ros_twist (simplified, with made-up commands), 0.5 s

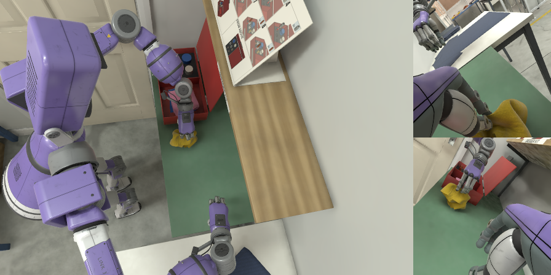R 402 -374 162, 10 19 -98, 46 86 21, 29, tips 15 25 125, 21 69 126, 4 69 125, -13 70 121. L 440 -33 90, -3 -11 -99, 29 95 -12, 0, tips 16 -40 125, 22 -53 126, 1 -51 125, -13 -47 122. Base. Camera 259 -389 1113, 24 28 -93, 89 -43 11

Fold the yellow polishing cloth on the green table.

right_twist: {linear: {x: 0.000, y: 0.000, z: 0.000}, angular: {x: 0.00, y: 0.00, z: 0.00}}
right_gripper: {position: 0.030}
right_thumb: {thumb_x: 0.000, thumb_y: 0.000, thumb_z: 0.000}
right_index: {index_x: 0.000, index_y: 0.000, index_z: 0.000}
right_middle: {middle_x: 0.000, middle_y: 0.000, middle_z: 0.000}
right_ring: {ring_x: 0.000, ring_y: 0.000, ring_z: 0.000}
left_twist: {linear: {x: 0.001, y: -0.005, z: 0.020}, angular: {x: 0.00, y: 0.00, z: 0.02}}
left_gripper: {position: 0.000}
left_thumb: {thumb_x: 0.000, thumb_y: 0.000, thumb_z: 0.000}
left_index: {index_x: 0.000, index_y: 0.000, index_z: 0.000}
left_middle: {middle_x: 0.000, middle_y: 0.000, middle_z: 0.000}
left_ring: {ring_x: 0.000, ring_y: 0.000, ring_z: 0.000}
cmd_vel: {linear: {x: 0.000, y: 0.000}, angular: {z: 0.000}}
